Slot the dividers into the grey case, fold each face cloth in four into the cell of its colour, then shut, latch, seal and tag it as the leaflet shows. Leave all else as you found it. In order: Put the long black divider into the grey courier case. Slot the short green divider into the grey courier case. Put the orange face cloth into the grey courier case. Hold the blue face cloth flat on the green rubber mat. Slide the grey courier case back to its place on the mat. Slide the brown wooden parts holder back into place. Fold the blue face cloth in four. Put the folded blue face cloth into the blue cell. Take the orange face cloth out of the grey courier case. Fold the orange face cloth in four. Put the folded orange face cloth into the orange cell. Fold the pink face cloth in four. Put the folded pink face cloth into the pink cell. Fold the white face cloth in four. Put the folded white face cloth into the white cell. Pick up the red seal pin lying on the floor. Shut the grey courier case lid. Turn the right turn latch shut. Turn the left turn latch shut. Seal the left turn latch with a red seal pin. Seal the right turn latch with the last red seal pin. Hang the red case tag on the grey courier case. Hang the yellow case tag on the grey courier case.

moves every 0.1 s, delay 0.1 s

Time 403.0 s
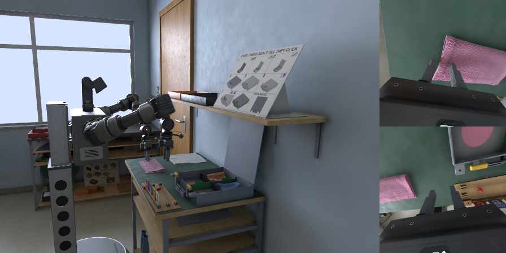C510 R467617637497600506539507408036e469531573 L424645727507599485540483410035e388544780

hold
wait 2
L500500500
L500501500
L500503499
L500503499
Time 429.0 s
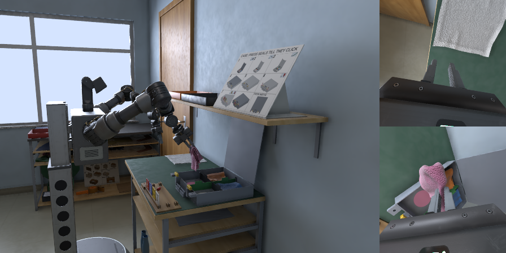C510 R511602641562577513576436514010e465522578 L446619756524597505536497407029e380528779

R535502481502491492500
R535502482501490493500
R532502483501491493500e501531461
R527502485501493494500e500529466
R519502489501495496500
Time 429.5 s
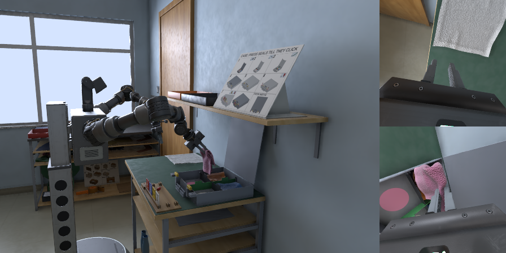C510 R528604632568569525565428523010e466536558 L446619756524597505536497407029e380528779

R512500494501497497500
R505499498501498498500 L499500501
hold
hold
hold
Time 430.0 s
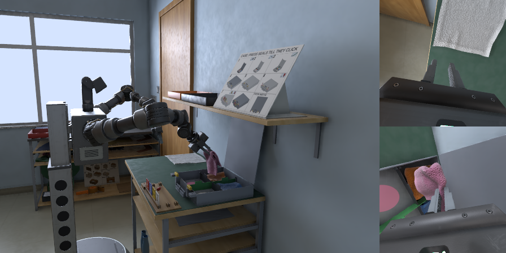C510 R531604631569567528562426524010e466539554 L446619756524597505536497407029e380528779

hold
hold
hold
hold
hold
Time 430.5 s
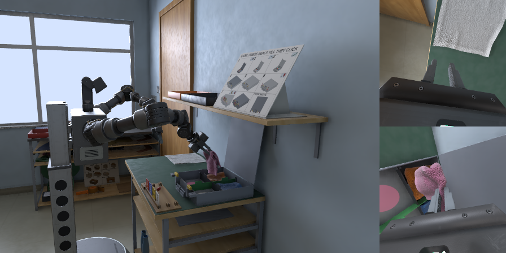C510 R531604631569567528563426524010e466539554 L446619756524597505536497407029e380528779

hold
hold
hold
hold
hold
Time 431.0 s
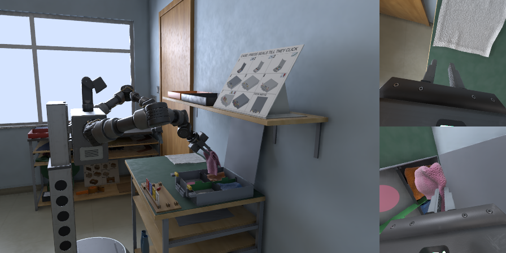C510 R531604631569567528563426524010e466539554 L446619756524597505536497407029e380528779

hold
R499502500
R499504500499500500500
R498508500499500501500
R497510500499500502500
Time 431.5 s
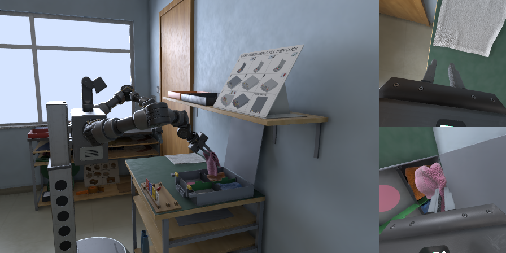C510 R531606631568568527563426525010e466539555 L446619756524597505536497407029e380528779

R494511498499500502500
R491511497499500502500
R489510496499499502500
R488508495
R487507495
